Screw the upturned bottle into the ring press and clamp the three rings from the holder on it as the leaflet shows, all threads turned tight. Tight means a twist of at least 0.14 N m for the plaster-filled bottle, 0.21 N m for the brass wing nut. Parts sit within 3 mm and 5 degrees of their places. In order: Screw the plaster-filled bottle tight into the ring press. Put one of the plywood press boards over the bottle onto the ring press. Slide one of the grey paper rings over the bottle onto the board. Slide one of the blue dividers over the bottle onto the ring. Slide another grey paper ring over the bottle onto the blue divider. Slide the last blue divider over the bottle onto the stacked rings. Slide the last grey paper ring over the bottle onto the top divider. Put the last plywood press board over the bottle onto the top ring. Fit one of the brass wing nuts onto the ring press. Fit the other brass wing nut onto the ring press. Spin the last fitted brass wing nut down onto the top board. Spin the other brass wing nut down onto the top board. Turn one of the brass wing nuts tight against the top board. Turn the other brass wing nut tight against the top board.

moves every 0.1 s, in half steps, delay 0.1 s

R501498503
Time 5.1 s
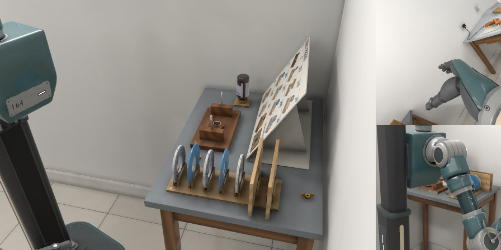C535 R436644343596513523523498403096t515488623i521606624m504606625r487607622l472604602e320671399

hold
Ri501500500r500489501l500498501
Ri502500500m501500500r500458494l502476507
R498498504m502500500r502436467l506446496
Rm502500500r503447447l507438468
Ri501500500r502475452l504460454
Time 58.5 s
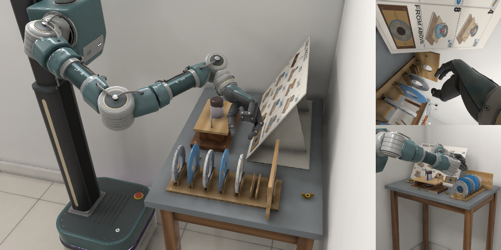C535 R530658457478559422597503475031t515524624i524570625m506570626r490540566l478539559e443633463

R507524499509510491500
hold
R499502502
hold
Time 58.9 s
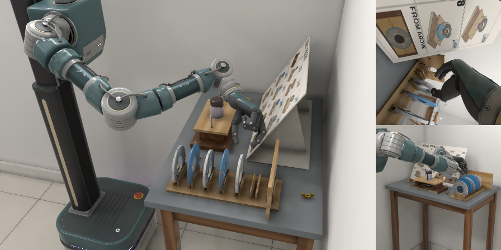C535 R531663457476564427595500469031t515524624i524570625m506570626r490540566l478539559e444636466

hold
R496504495t500503500i500498500m500496500
R494512486t500505500i500496500m500494500
R491522475i500496500
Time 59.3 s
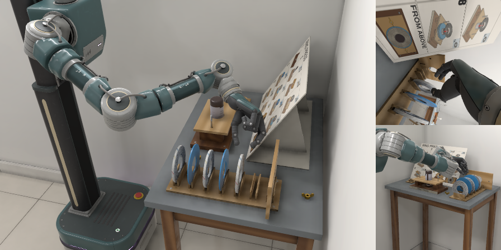C535 R531664456476564427595500469029t515525624i524569625m506569626r490540566l478539559e444636466

R489528469t500505500i500496500m500494500
R490526472t500504500i500495500m500494500
R493518478t500504500m500494500
R496508491t500504500i500495500m500494499
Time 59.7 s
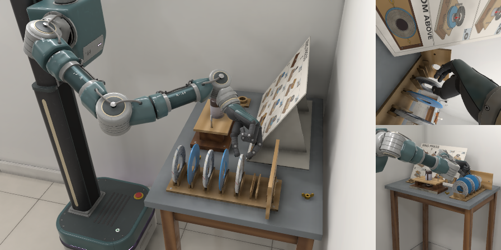C535 R529669450476564427595500469017t515531624i524564625m506561626r490540566l478539559e441638463

Rt500504500i500495500m500494499
Rt500505500i500495500m500494500
Rt500505500i500495500m500495500
Rt500500499i500495500m499500500
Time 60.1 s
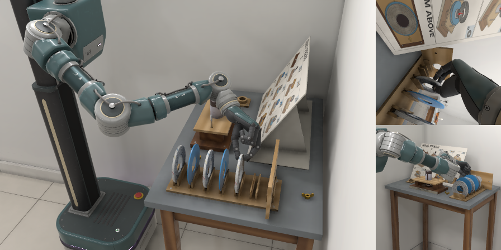C535 R529670449476564427595500469006t515535625i524558625m506555626r490540566l478539559e440639463

Rt500500499i500495500m500501499
Ri500495500
Rt501507499i499498499m500496499r500500499
Rt502516495i498496497m500492497r500500497l501501498
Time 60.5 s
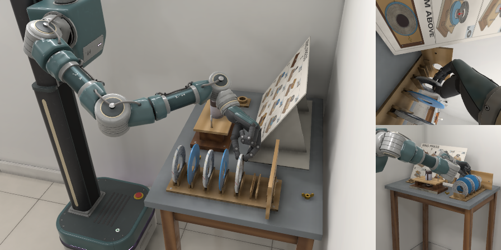C535 R529670449476564427595500469006t515534624i524554626m506555625r490540566l478539559e440639462

R499496502t502523492i498492496m499489496
R499486502t502522492i498491496m499490495r500500497l501501497
R498470504499498502500m499489495r500500497
R498444512495494504500m499489494r500500497l501500498
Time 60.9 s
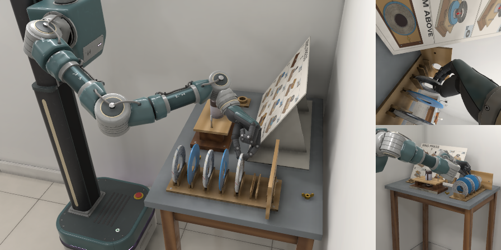C535 R529669449476564427595500469002t515537624i524554625m506554626r490540563l479540557e440638462

R499424524488486510500r500500497l500500498e512464490
R495416545478472520500r500500497l500500498
R491420561469460529500
R482440578461450536500r500501497l500501498
